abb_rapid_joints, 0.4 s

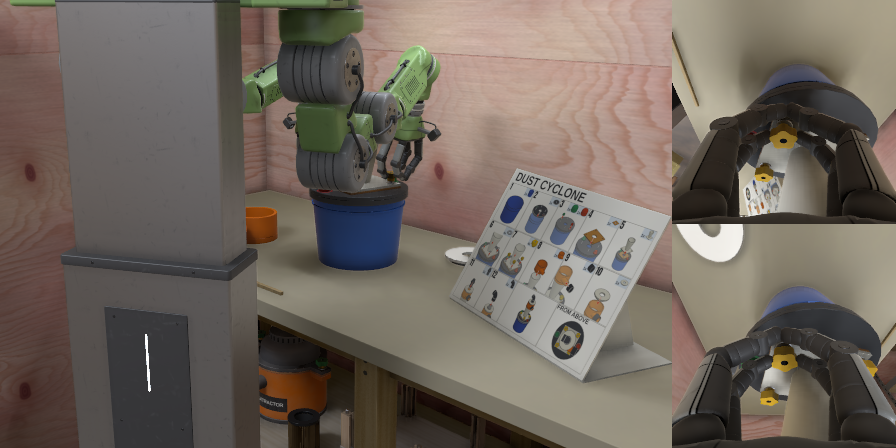R joints 8 17 80 13 62 -134 -108, 614 -222 212, 9 19 -98, -90 43 0, 0, tips 19 -8 142, 18 3 139, -18 20 146, -18 -20 146. L joints -18 45 46 15 64 -136 -131, 620 -37 210, -10 -19 -98, 91 -41 -1, 0, tips 18 7 142, 18 -4 140, -18 -20 146, -18 20 146. Torso joints 686. Base. Camera -1178 -579 594, 93 26 -27, 27 -96 0
T_ROB_R: MoveAbsJ [7.9,17.2,79.7,13.5,61.7,-134.4,-108.5], vmax, fine, tool0;
T_ROB_R: g_MoveTo 0.0;
T_ROB_R: Set_thumb [18.7,-7.7,141.6];
T_ROB_R: Set_index [18.4,3.4,139.4];
T_ROB_R: Set_middle [-18.4,20.4,146.0];
T_ROB_R: Set_ring [-18.4,-19.9,145.8];
T_ROB_L: MoveAbsJ [-18.4,44.6,46.2,14.8,63.6,-135.9,-131.4], vmax, fine, tool0;
T_ROB_L: g_MoveTo 0.0;
T_ROB_L: Set_thumb [18.5,7.4,141.6];
T_ROB_L: Set_index [18.4,-3.7,139.8];
T_ROB_L: Set_middle [-18.4,-20.2,145.9];
T_ROB_L: Set_ring [-18.4,20.1,145.9];
Set_torso [686.3];
Set_base [0.0,0.0,0.0];

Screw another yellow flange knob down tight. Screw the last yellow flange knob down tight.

T_ROB_R: MoveAbsJ [6.5,10.8,86.9,13.3,56.0,-129.5,-89.4], vmax, fine, tool0;
T_ROB_R: g_MoveTo 39.1;
T_ROB_R: Set_thumb [18.7,-27.2,146.4];
T_ROB_R: Set_index [18.4,27.3,146.5];
T_ROB_R: Set_middle [-18.4,27.5,146.1];
T_ROB_R: Set_ring [-18.4,-27.3,146.1];
T_ROB_L: MoveAbsJ [-19.2,55.2,31.2,17.3,64.8,-139.6,-149.4], vmax, fine, tool0;
T_ROB_L: g_MoveTo 38.4;
T_ROB_L: Set_thumb [18.5,27.1,146.9];
T_ROB_L: Set_index [18.4,-27.0,147.0];
T_ROB_L: Set_middle [-18.4,-27.3,146.8];
T_ROB_L: Set_ring [-18.4,28.0,146.6];
Set_base [-0.1,-0.1,0.0];
